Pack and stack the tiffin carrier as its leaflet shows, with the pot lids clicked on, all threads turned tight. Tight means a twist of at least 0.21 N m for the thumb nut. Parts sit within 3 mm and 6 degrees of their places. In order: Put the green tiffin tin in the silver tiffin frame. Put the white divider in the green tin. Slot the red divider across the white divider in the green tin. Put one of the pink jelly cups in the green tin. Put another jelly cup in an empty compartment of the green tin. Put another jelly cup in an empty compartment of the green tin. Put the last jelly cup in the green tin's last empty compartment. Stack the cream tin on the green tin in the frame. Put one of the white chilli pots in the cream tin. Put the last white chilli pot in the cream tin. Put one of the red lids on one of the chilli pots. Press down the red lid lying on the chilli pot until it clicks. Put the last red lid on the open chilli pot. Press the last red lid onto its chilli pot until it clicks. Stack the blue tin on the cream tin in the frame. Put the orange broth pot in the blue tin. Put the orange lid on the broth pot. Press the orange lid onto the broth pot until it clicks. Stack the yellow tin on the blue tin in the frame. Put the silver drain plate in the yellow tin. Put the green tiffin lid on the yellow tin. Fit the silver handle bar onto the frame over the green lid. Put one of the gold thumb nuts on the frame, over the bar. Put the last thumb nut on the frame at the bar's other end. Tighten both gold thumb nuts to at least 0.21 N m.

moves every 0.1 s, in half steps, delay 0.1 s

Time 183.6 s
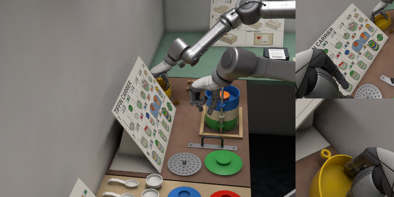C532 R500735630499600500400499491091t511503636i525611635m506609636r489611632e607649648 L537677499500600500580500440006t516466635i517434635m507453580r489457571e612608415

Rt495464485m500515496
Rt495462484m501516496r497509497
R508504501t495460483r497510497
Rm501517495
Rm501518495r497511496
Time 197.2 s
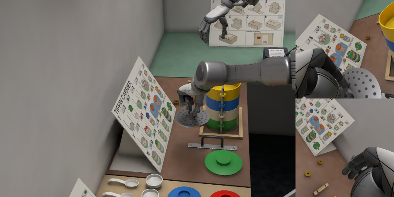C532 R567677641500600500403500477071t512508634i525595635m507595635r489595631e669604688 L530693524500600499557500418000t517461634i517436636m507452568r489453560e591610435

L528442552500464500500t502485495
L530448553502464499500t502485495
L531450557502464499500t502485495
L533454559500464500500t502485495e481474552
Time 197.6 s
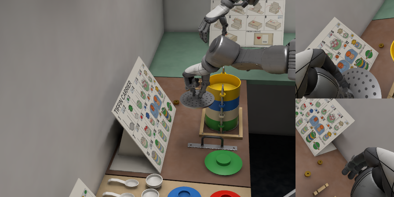C532 R567677641500600500403500477071t512508634i525595635m507595635r489595631e669604688 L536680536500600500579500439000t517461634i517436636m507452568r489453560e590606441

L537458560500466500500t502485495e480470561
L542464564500466500500t502485495e477470570
L546470568500464500500t502485495e475472580
L553478571500464500500t502485495e477472589
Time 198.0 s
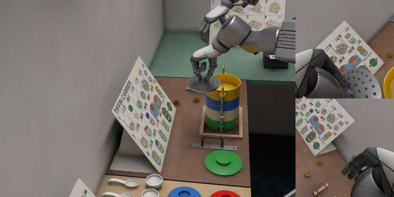C532 R567677641500600500403500477071t512508634i525595635m507595635r489595631e669604688 L543673548500600500591500459000t517461634i517436636m507452568r489453560e587601450

L558488571500464500500t502485495e479474597
L566504568498466501500t502485495e481480603
L569520559498468501500t502485495e483490602
L558536543500474500500t502485495e483506586
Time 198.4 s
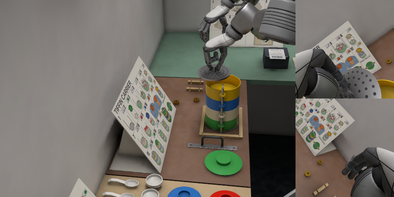C532 R567677642500600500403500477071t512508634i525595635m507595635r489595631e669604688 L558673565499600500599501487000t517461634i517436636m507452568r489453560e582595475

L544546526500480500500t502485495e485516570
L526546510499488498500t502485495
L510538500499494498500t501485495
L503520497500496500500t501485495
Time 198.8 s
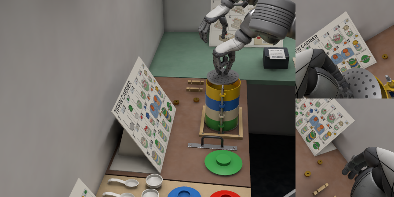C532 R567677642500600500403500477071t512508634i525595635m507595635r489595631e668604688 L564683569500600499600500497000t517461634i517436636m507452568r489453560e580598485

Lt501485495
Lt501485495
Lt501485495
L502498496t501485495
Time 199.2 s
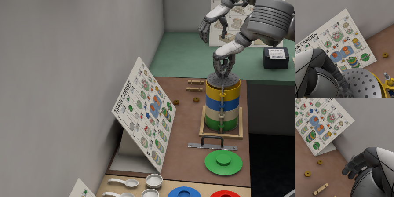C532 R567677642500600500403500477071t512508634i525595635m507595635r489595631e669604688 L564684569500600499600500498000t517461634i517436636m507452568r489453560e579599486

L503504495t501485495
L506512495t501485495
L506522498t501485495
L503530497t501485495
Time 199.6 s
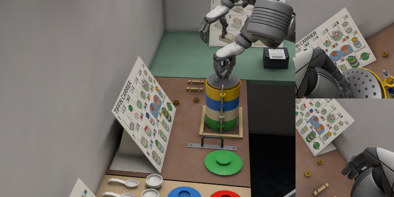C532 R567677641500600500403500477071t512508634i525595635m507595635r489595631e669604688 L565687568500600499600500498000t517461634i517436636m507452568r489453560e578601486

L502534499t501485495
L502536499t501485495
L503532497t501485495
L502526496t501485495
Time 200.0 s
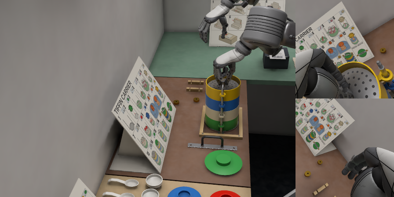C532 R567677642500600500403500477071t512508634i525595635m507595635r489595631e669604688 L565694569500600499600500498000t517461634i517436636m507452568r489453560e576606488

L502512496t501485495
Lt501485495
L503498497t501485495
Lt501485495
Lt501485495
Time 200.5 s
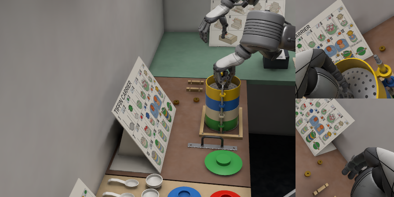C532 R567677642500600500403500477071t512508634i525595635m507595635r489595631e669604688 L565696568500600499600500498000t517461634i517436636m507452568r489453560e576608488

Lt501485495
L500498497t501485495
Lt501485495
Lt501485495
Lt501485495
Lt501485495
Lt501485495
L502500496t500493498i501508498
Lt500501500i500501500
L502500499i500499500
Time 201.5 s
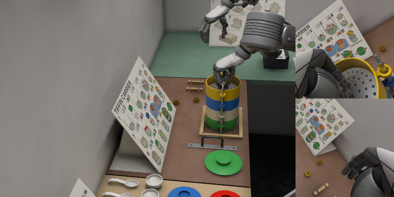C532 R567677642500600500403500477071t512508634i525595635m507595635r489595631e669604688 L565696568500600499600500498002t517462635i517436636m507452568r489453560e575608488

L502500499
L503490497t500500499i500499500e503490500
L502470496t500501500i500499500e509476495
L499448496500502500500t499505500i499495500m500500501e513466487
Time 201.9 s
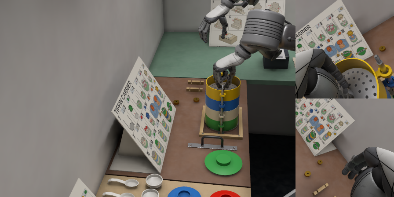C532 R567677642500600500403500477071t512508634i525595635m507595635r489595631e669604688 L565694568500600499600500498004t516463634i517434636m507452568r489453560e576606488

L498432491500504500500t498509500i499492499m500500502r500502505e517460476
L489430478500510500500t498510500i499490500m500501508r500503507e519460454
L476438455500516500500t498511500i500490500m499501505r500503507e522470425
L463454430502522499500t498510500i500490500m499503506r500501506e523488399
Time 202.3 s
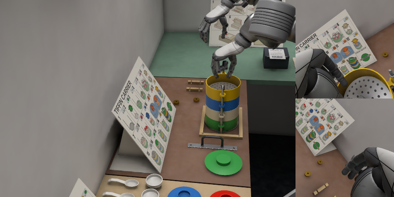C532 R567677642500600500403500477071t512508634i525595635m507595635r489595631e669604688 L563682565499600499600500492017t515472634i516426636m507453572r489456566e579599482

L455474410502528499500t498511500i500489500m499500506e526506378
L456496402500532500500t498511500i500489500r500500503e528522371
L463516398501534502500t498511500i500489500m500499504e533534377
L473536401503536500500t498509500i500492500
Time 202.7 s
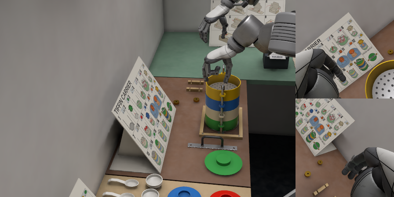C532 R567677641500600500403500477071t512508634i525595635m507595635r489595631e669604688 L552679544499600500595501468039t512487635i516411636m506453579r489457571e587600450

L484554405502536499500t499505499
L493566410500536500500
L501574416500538500500
L507582424502538499500e536544434
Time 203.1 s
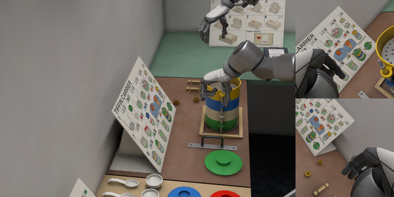C532 R567677641500600500403500477071t512508634i525595635m507595635r489595631e669604688 L550690527499600500584500446046t512492634i516406636m506453580r489457571e593609434

L514586432502536499500e531538449
L516590438500532500500e522542461
L517594442500530500500e514546470
L518592452502528499500e508546478
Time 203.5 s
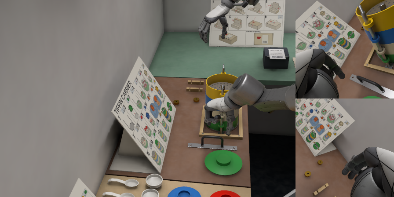C532 R567677641500600500403500477071t512508634i525595635m507595635r489595631e669604688 L552709513500600500568500426046t512492634i516406636m506453580r489457571e600618422

L517588460502524499500e501544486
L512576474500516500500e495544494
L508558488500508500500
L503534497
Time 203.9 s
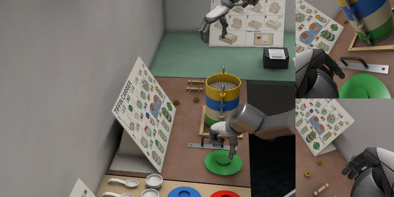C532 R567677641500600500403500477071t512508634i525595635m507595635r489595631e669604688 L555728505500600500555500416046t512492634i516406636m506453580r489457571e601630418

L503514500500502500500
hold
hold
hold
hold
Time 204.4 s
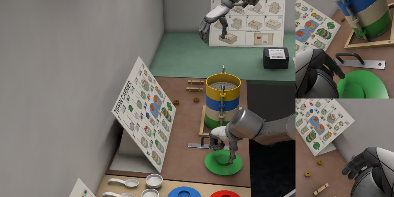C532 R567677641500600500403500477071t512508634i525595635m507595635r489595631e669604688 L555730505500600500554500416046t512492634i516406636m506453580r489457571e600631418

hold
L501498502
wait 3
L503508500t500496500i500502499
L506518501501498502500t501495500i500503499
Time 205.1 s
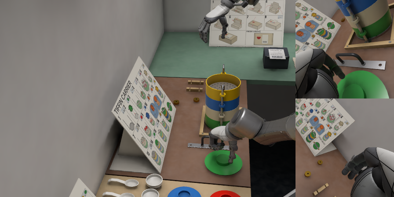C532 R567677641500600500403500477071t512508634i525595635m507595635r489595631e668604688 L555730506500600500554500416046t512492634i516406636m506453580r489457571e600631418

L503520500i500504500
L502520499t500496500i500506500
L503514500500500500500t500496500i500506500
L503508500i500505500
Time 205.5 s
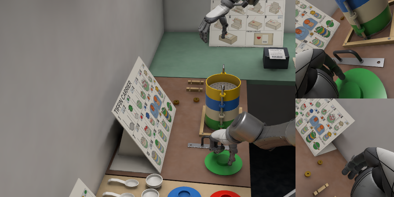C532 R567677641500600500403500477071t512508634i525595635m507595635r489595631e669604688 L555735506500600501555501416038t513486634i516412635m506453580r489457571e600636418

Li500505500
Li500505500
Lt500498500i500505500
Lt500498500i500505500
